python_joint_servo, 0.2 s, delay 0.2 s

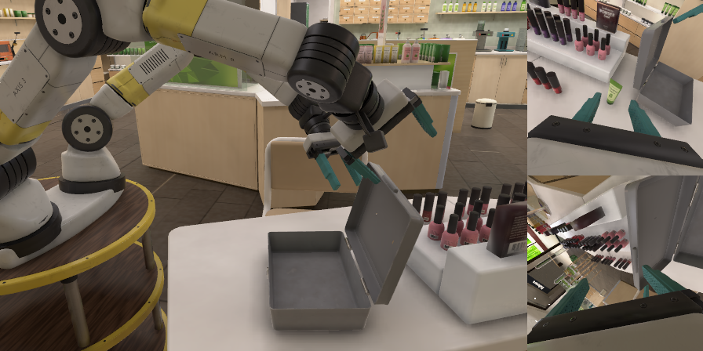R joints -3 42 -12 63 53 55 35, 850 -63 276, 49 61 -62, -70 -15 -70, 110. L joints 32 44 23 87 45 39 -106, 769 168 121, 48 -65 -59, -80 -60 2, 58. Camera 752 -719 484, -20 91 -37, 98 21 -1
right.servo_j([-0.054, 0.741, -0.211, 1.096, 0.925, 0.951, 0.607])
right.gripper.move(0.110)
left.servo_j([0.557, 0.773, 0.400, 1.525, 0.780, 0.673, -1.849])
left.gripper.move(0.058)

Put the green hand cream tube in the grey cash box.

right.servo_j([-0.053, 0.758, -0.209, 1.071, 0.926, 0.952, 0.613])
left.servo_j([0.573, 0.807, 0.422, 1.504, 0.790, 0.674, -1.892])
